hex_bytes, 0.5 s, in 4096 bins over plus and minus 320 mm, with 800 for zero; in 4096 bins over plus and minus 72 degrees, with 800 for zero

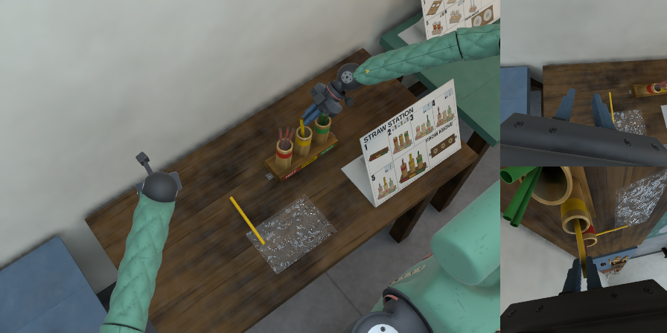R 183 1635 1084, -65 68 -33, 45 -1 -89, 10. L -256 1432 739, -18 84 51, 95 0 32, 32. Base. Camera 1876, 0 87 48, 100 0 0

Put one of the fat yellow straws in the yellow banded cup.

86F7FF867800800800FFF7FF8017FE800800800B55800800800
